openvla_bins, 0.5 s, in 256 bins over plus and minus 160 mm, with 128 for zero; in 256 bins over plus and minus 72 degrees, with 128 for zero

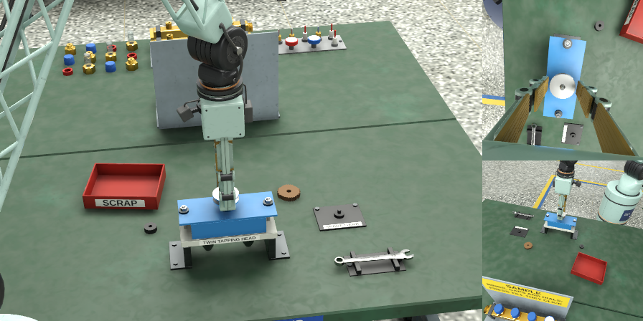R -33 61 1619, 3 82 56, -10 -56 82, 65. Base. Camera 1137, -3 -82 -57

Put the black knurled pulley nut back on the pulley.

128 118 121 128 128 128 98 128 128 128
